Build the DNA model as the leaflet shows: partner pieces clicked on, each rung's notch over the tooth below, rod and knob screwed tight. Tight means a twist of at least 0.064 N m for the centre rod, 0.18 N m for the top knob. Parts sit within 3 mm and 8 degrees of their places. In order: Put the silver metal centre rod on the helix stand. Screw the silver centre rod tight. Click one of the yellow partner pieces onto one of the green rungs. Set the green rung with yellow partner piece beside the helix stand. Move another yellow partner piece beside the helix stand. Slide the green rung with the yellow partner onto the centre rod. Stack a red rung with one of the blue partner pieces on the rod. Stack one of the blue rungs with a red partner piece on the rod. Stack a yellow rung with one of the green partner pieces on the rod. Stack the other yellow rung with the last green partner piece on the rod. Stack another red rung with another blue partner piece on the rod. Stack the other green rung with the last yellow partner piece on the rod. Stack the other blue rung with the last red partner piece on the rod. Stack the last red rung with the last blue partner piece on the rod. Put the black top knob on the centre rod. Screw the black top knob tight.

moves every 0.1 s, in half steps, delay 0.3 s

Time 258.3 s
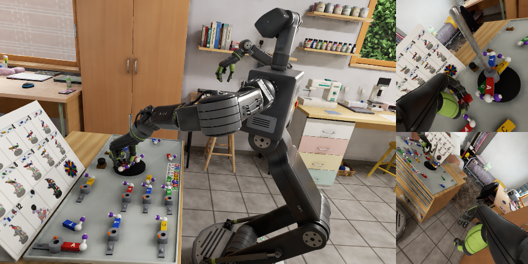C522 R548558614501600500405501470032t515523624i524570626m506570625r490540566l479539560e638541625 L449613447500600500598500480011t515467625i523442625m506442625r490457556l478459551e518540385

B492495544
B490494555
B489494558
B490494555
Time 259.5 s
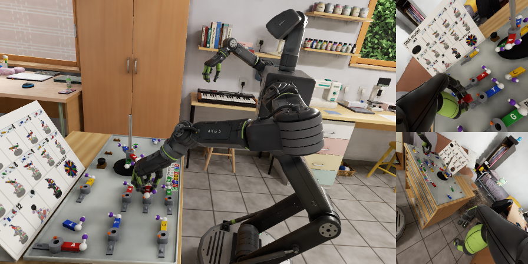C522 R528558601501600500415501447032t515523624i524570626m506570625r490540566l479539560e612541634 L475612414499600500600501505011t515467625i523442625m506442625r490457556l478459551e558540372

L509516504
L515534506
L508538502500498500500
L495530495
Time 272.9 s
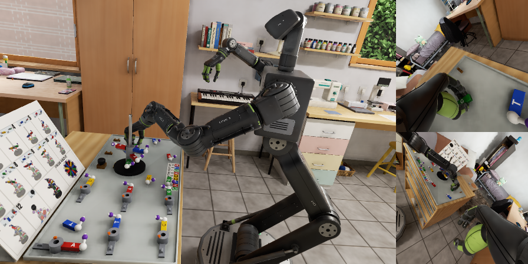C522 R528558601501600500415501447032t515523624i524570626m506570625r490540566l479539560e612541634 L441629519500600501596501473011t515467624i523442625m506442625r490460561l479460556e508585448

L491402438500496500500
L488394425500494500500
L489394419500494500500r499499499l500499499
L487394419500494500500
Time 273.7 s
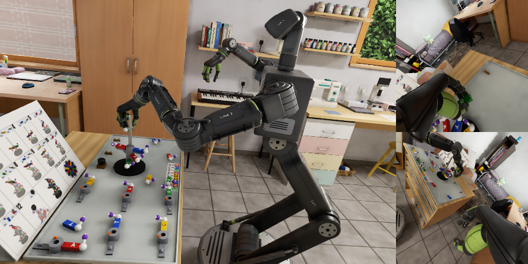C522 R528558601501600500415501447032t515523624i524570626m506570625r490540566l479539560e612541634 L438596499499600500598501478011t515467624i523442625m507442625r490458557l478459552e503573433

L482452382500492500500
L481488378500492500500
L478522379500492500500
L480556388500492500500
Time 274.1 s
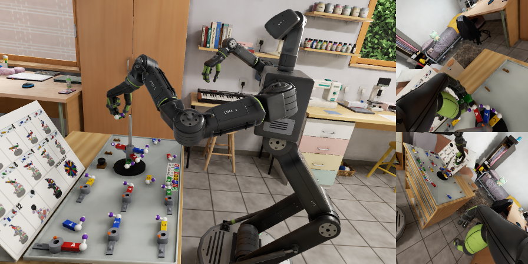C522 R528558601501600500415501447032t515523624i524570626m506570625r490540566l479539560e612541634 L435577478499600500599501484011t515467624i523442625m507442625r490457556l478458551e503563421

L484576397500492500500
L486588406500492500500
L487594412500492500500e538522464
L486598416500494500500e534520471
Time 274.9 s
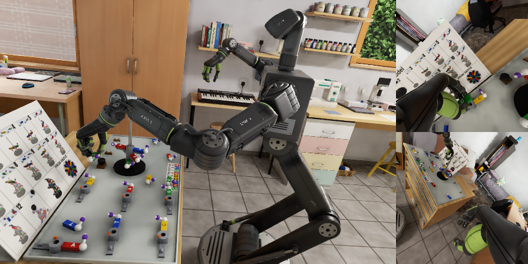C522 R528558601501600500415501447032t515523624i524570626m506570625r490540566l479539560e612540634 L427599435500600500600500495011t515467624i523442625m507442625r490457556l478458551e519569400

L490534481500496500500
L494518492
L497510495
L499504498
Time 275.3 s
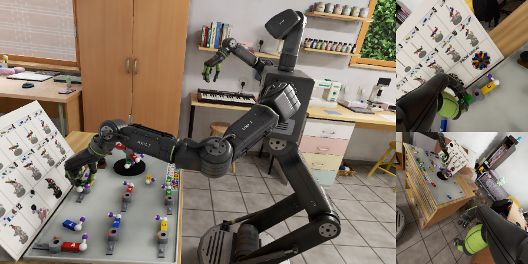C522 R528558601501600500415501447032t515523624i524570626m506570625r490540566l479539560e612541634 L424617420499600500600501499011t515467624i523442625m507442625r490457556l478458551e521574400

hold
hold
hold
hold
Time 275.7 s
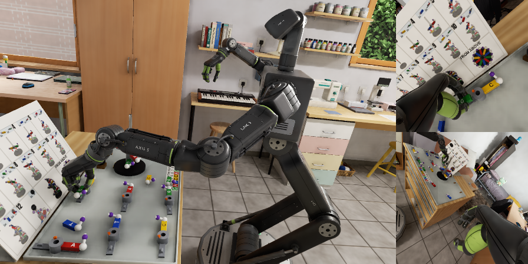C522 R528558601501600500415501447032t515523624i524570626m506570625r490540566l479539560e612541634 L422622418500600500600500500011t515467624i523442625m507442625r490457556l478458551e520575401

hold
L501496502
hold
Li499510496m499511495
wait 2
L500506500
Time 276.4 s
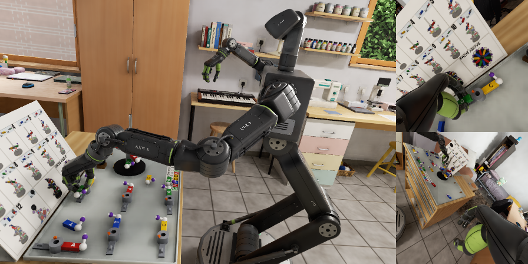C522 R528558601501600500415501447032t515523624i524570626m506570625r490540566l479539560e612541634 L422621419500600500600500500011t515467624i523442625m507442625r490457556l478458551e520575401

L498514501500498502500
L500514502
L500510498
L502506499t503478492i498508497
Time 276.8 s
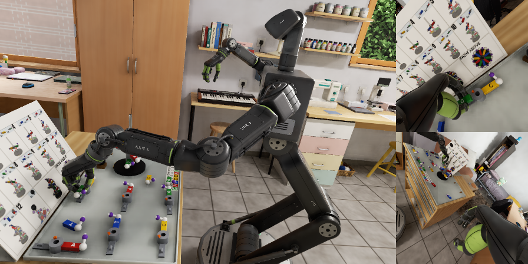C522 R528558601501600500415501447032t515523624i524570626m506570625r490540566l479539560e612540634 L422622419499600500600501500011t515468624i525442625m507442625r490457556l478458551e520575401

hold
hold
L500498498500502500500
L501494496500504500500
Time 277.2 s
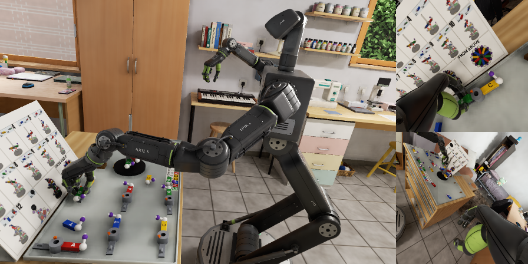C522 R528558601501600500415501447032t515523624i524570626m506570625r490540566l479539560e612540634 L421624419499600500600501501011t514467624i524443625m507441626r490457556l478458551e520576402

L501498496
L500504498
Lt504478492i498509497m498512494
hold
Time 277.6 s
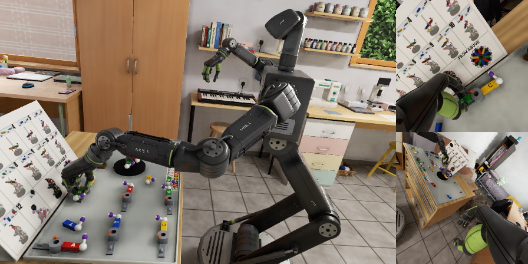C522 R528558601501600500415501447032t515523624i524570626m506570625r490540566l479539560e612541634 L421623419498600500600502500011t515467624i524442625m507441626r490457556l478458551e520576402

hold
L502494499
L500490498499500498500
hold
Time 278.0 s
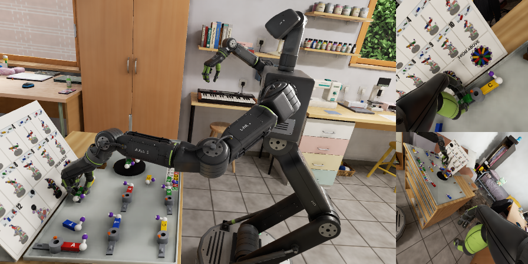C522 R528558601501600500415501447032t515523624i524570626m506570625r490540566l479539560e612540634 L421624419498600500600502499011t515467624i524442625m506441626r490457556l478458551e520576402

L500500498
L502506499
L502508500
hold
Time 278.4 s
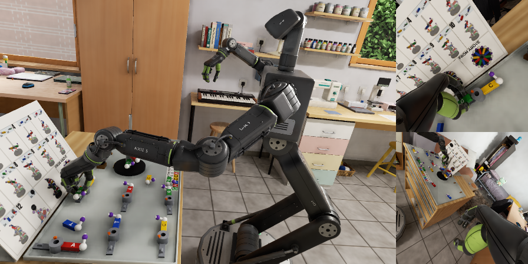C522 R528558601501600500415501447032t515523624i524570626m506570625r490540566l479539560e612540634 L421623418500600500600500499011t516467624i524442625m506442625r490457556l478458551e520575402

hold
hold
L502504499502504500500
L502512499502508500500
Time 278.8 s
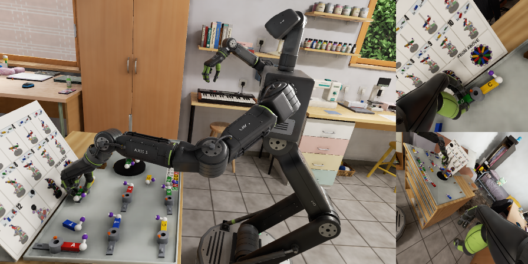C522 R528558601501600500415501447032t515523624i524570626m506570625r490540566l479539560e612541634 L421625418500600500600500499011t516467624i524442625m506442625r490457556l478458551e520576403

L502516500t501478492m500510495
L500514502
hold
L502506499
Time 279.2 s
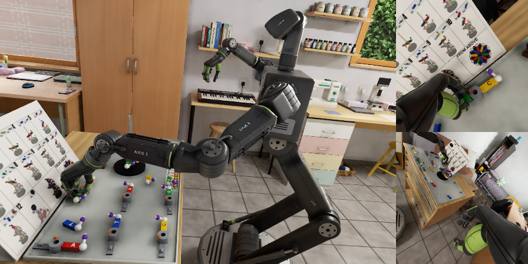C522 R528558601501600500415501447032t515523624i524570626m506570625r490540566l479539560e612541634 L421626418500600500600500496011t516467624i524442625m506442625r490457556l478458551e520576403

hold
hold
L502480500500502500500
L503450505500506500500
L507410520500518500500
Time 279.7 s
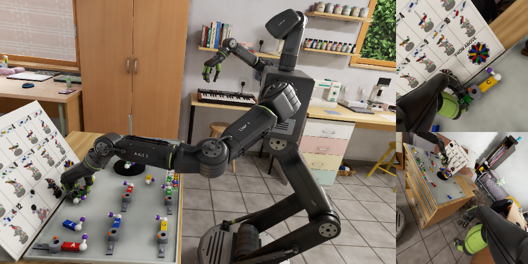C522 R528558601501600500415501447032t515523624i524570626m506570625r490540566l479539560e612540634 L421627418499600500600501496011t516468624i524442625m507443625r490457556l478458551e520577403

L515386539500528500500
L519374548500536502500e489456487
L520372552500542500500e483452496
L519374556500546500500
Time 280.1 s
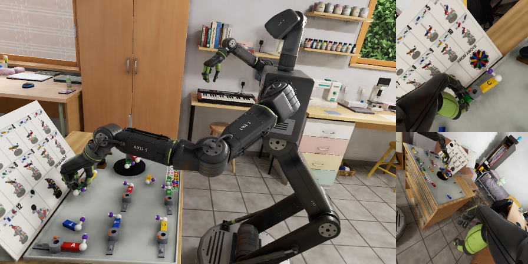C522 R528558601501600500415501447032t515523624i524570626m506570625r490540566l479539560e612541634 L421617421499600500599501489011t516468624i524442625m507442625r490457556l478458551e520573401

L518376560500550500500
L521380567500552500500
L527388575500552500500
L531408590500550500500
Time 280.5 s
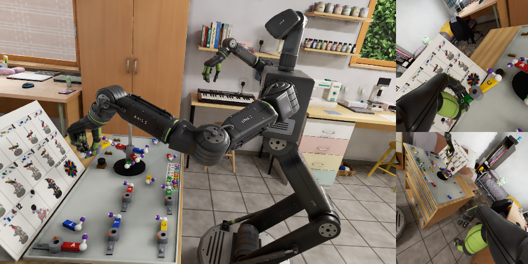C522 R528558601501600500415501447032t515523624i524570626m506570625r490540566l479539560e612541634 L425591432498600500592501460011t516468624i524442625m507442625r490457556l478458551e516564400

L534432603500550500500
L534466605500548498500
L530494596500542498500
L518510568500538500500
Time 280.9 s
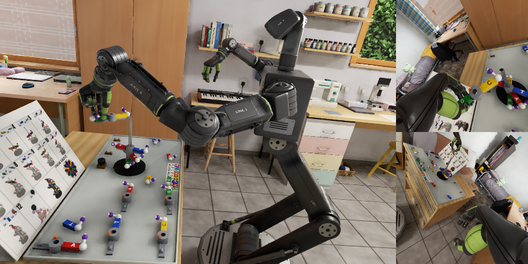C522 R528558601501600500415501447032t515523624i524570626m506570625r490540566l479539560e612541634 L430567449498600500569501428011t516468624i524442625m507442625r490457556l478458551e508555408

L507514539500532500500
L502512517502520500500
L501510504502510500500
L500506498
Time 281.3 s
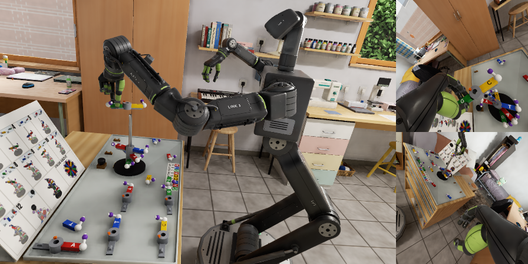C522 R528558601501600500415501447032t515523624i524570626m506570625r490540566l479539560e612541634 L436565469498600499542500409011t516468624i524442625m507442625r490457556l478458551e502554419

hold
hold
hold
hold
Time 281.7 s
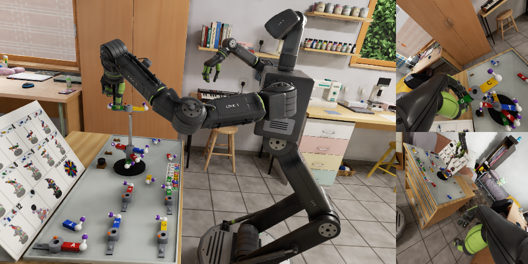C522 R528558601501600500415501447032t515523624i524570626m506570625r490540566l479539560e613541634 L436567472498600500532501405011t516468624i524442625m507442625r490457556l478458551e501554422

L501498496
hold
Lt500478493
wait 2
L505498495
L513496489
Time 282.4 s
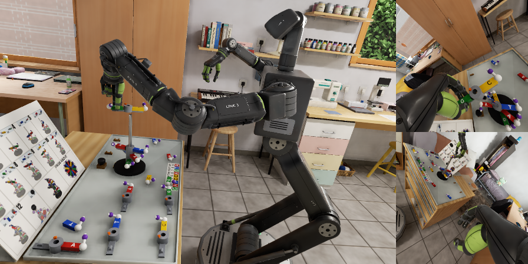C522 R528558601501600500415501447032t515523624i524570626m506570625r490540566l479539560e613541634 L436567472498600500532501405011t516468624i524442625m507442625r490457556l478458551e501554422

L521496482
L518500484
L511506490
L505510497
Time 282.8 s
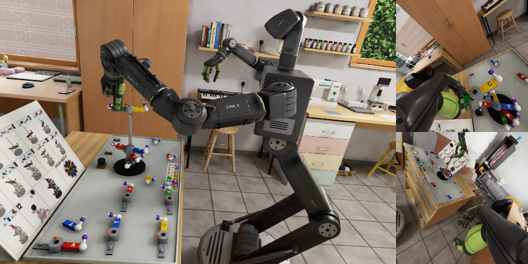C522 R528558601501600500415501447032t515523624i524570626m506570625r490540566l479539560e613541634 L437567471498600500532501405011t515467625i524442625m507442625r490457556l478458551e502555420

L502516499
L502520499500500502500
L502524499499500504500e510510486
L503538497e509516488
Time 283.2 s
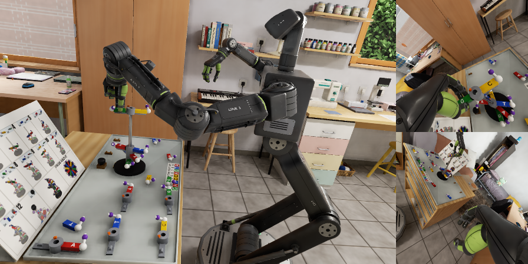C522 R528558601501600500415501447032t515523624i524570626m506570625r490540566l479539560e612541634 L439568469498600500532501405011t515467625i524442625m507442625r490457556l478458551e504557417

L503550497
L502562499
L502572499
L503574497
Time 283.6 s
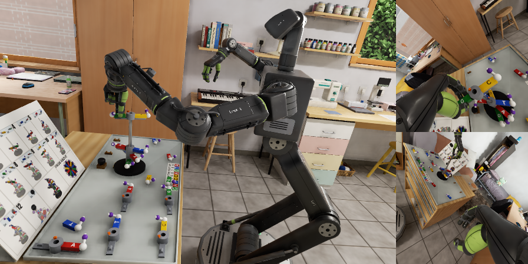C522 R528558601501600500415501447032t515523624i524570626m506570625r490540566l479539560e613540634 L439575469496600499532501405011t515467625i524442625m507442625r490457556l478458551e505560415

L503566497
L500552498500500498500t502478492
L500540498501502496500
L500532498503502495500
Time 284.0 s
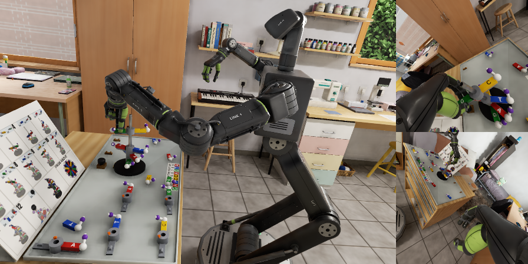C522 R528558601501600500415501447032t515523624i524570626m506570625r490540566l479539560e613540634 L439590469496600499532501405011t515467625i524441625m507442625r490457556l478458551e508568414

L500526498503500495500
L502514499
L502502499500500498500
hold
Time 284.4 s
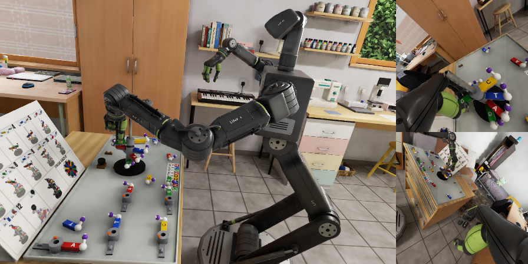C522 R528558601501600500415501447032t515523624i524570626m506570625r490540566l479539560e613540634 L439601469499600501532501405011t516467625i524441625m507442625r490457556l478458551e509572415

hold
L502500499500502500500t501483494i499508497m499508497
L502500499500504500500t500494498i500503499m500503499
L502500499500504500500t500501500i500499500m500499500
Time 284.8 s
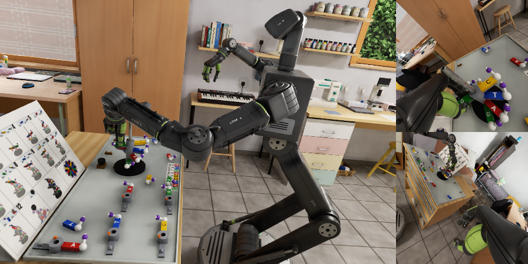C522 R528558601501600500415501447032t515523624i524570626m506570625r490540566l479539560e613540634 L439602469501600501532501405011t515467625i524441625m507442625r490457556l478458551e509572415

L503496497t500503500i499497500m500497500
L503476497500498500500t500505500i500495500m500495500
L504450493500492502500t500510500i500489500m500488500r500502504l500502503
L513430472501482502500t500507500i500491500m500491500r500501503l500501503
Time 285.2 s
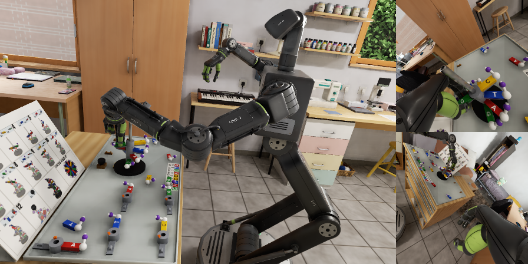C522 R528558601501600500415501447032t515523624i524570626m506570625r490540566l479539560e613540634 L439602469501600501530501405014t516469625i525440626m507441625r490457556l478458551e509572416

L526424445502474500500t500503500i499495500r500502507l501502505
L540442413500468500500r500501504l500501502e547478417
L551464393500462500500r500500504l500500502
L562482390500456500500r500500502l501501503
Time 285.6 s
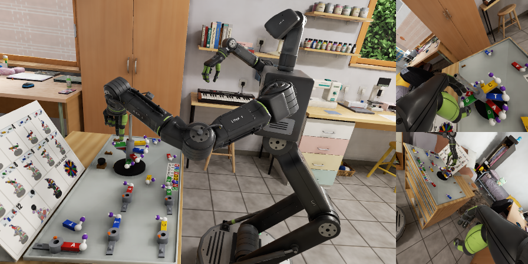C522 R528558601501600500415501447032t515523624i524570626m506570625r490540566l479539560e613540634 L441591465500600502539501408032t515477625i524430625m507430625r490458559l478459553e510569412

L570496400500454500500r500500502
L588516435500452500500r500500502l501501503
L604536480500450500500r500500502
L605550526499452498500r500501501
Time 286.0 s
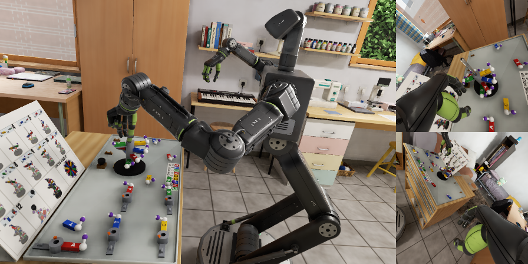C522 R528558601501600500415501447032t515523624i524570626m506570625r490540566l479539560e613540634 L453585442499600501565501424032t516477625i524430625m507430625r490459564l479461557e525565391

L597558557499452498500
L586566571500454498500
L575568570500454498500
L557570553500456500500
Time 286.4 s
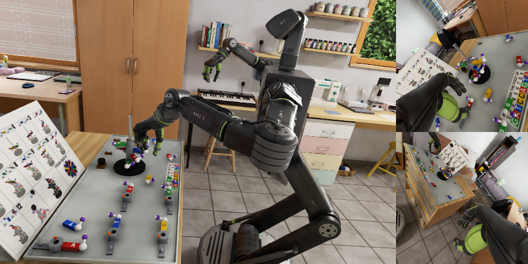C522 R528558601501600500415501447032t515523624i524570626m506570625r490540566l479539560e612540634 L475594441499600500588501453032t516477625i524430625m507430625r490459566l479461559e548551375

L537568532501462502500
L516554512500470500500
L499536498498478500500e492532515
L494522492e497508505
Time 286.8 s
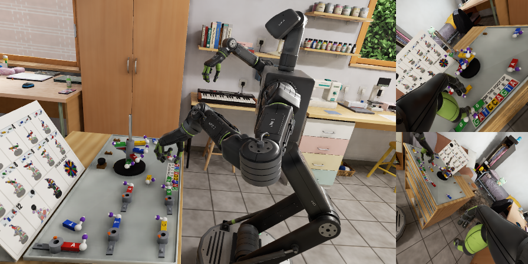C522 R528558601501600500415501447032t515523624i524570626m506570625r490540566l479539560e612540634 L488607453499600500598501481032t516477625i524430625m507430625r490460566l479461559e545563378

L493512494500498500500e502502500
L497506495
hold
hold
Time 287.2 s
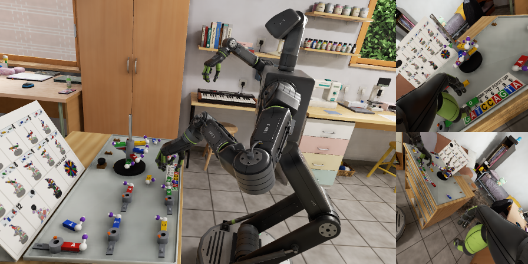C522 R528558601501600500415501447032t515523624i524570626m506570625r490540566l479539560e612540634 L490617454499600500600501498032t516477625i524430625m507430625r490460566l479461559e544572382

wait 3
L500498502
hold
L500500500
hold
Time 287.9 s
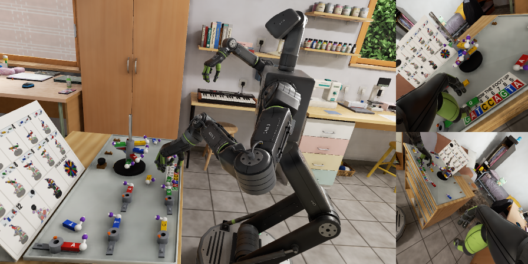C522 R528558601501600500415501447032t515523624i524570626m506570625r490540566l479539560e612540634 L489617454499600500600501498032t516477625i524430625m507430625r490460566l479461559e544572382

hold
L500524498t500498499i500501500
L500546500500500498500t500493498i500503499m499503499
L502548500t499499500i500501500m499500500
L502538500t500494499i500503499m500503499r500500499l500500499
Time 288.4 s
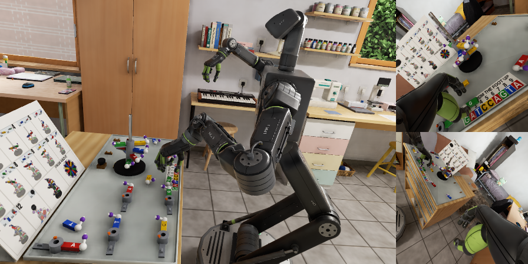C522 R528558601501600500415501447032t515523624i524570626m506570625r490540566l479539560e612540634 L489618454499600500600501497032t516477625i524430625m507430625r490460566l479461559e544572382

L500526500t501489498i499505499m500505499r500500497l500500498
L500514498t501484495i499508498m500508497l501500497
L500506498t499506501i500498501m500499501r500500501l500500501
Lm500496502
